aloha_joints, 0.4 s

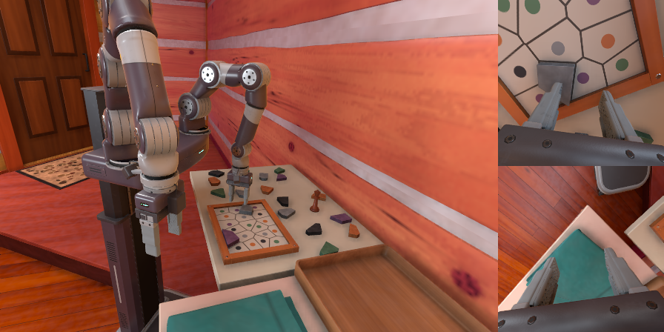R joints 38 15 16 120 0 30 -37, 308 -383 251, -1 0 -100, 1 100 0, 65. L joints -8 38 38 120 -2 -16 102, 279 154 59, 0 -1 -100, -100 -2 0, 53. Torso joints 885. Base. Camera 608 -771 614, -28 88 -38, 94 32 5
[-0.144, 0.661, 0.664, 2.093, -0.041, -0.278, 1.777, 0.56, 0.664, 0.257, 0.286, 2.087, -0.005, 0.519, -0.651, 0.69, 0.885, 0.000, 0.000, 0.000]

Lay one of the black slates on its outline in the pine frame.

[0.317, 0.649, 0.702, 2.114, -0.006, -0.326, 1.523, 0.56, 0.664, 0.255, 0.286, 2.089, -0.006, 0.518, -0.650, 0.69, 0.885, 0.000, 0.000, 0.000]
